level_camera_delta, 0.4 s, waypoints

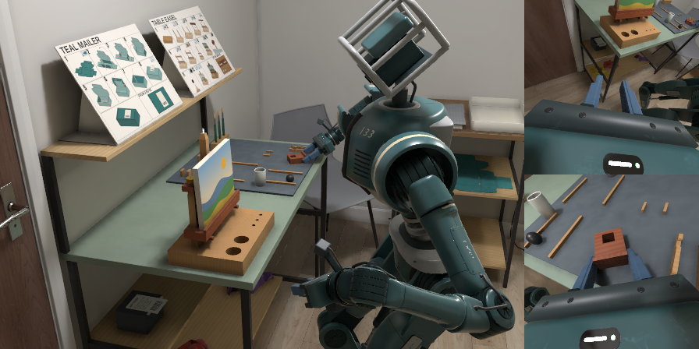R 143 812 2064, -85 49 -20, -23 0 97, 53. L 70 668 967, -48 48 73, 83 1 55, 32. Base. Camera 835, -1 39 92, 100 3 0

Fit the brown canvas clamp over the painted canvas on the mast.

R500494500501500500489 L500500500 B500500500
